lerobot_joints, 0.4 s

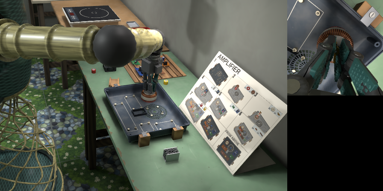R joints 107 39 62 109 97 70 125, 700 -131 66, 0 0 -100, 86 50 0, 10. Torso joints 603. Base. Camera 365 -1292 822, 22 80 -55, 98 -21 8
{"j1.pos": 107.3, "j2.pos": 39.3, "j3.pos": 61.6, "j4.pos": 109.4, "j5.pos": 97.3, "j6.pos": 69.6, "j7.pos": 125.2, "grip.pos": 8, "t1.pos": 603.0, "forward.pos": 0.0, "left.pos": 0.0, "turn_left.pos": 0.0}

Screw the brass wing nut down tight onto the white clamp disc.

{"j1.pos": 108.4, "j2.pos": 38.8, "j3.pos": 60.0, "j4.pos": 109.1, "j5.pos": 98.9, "j6.pos": 68.4, "j7.pos": 164.4, "grip.pos": 0, "t1.pos": 602.6, "forward.pos": 0.0, "left.pos": 0.0, "turn_left.pos": 0.0}
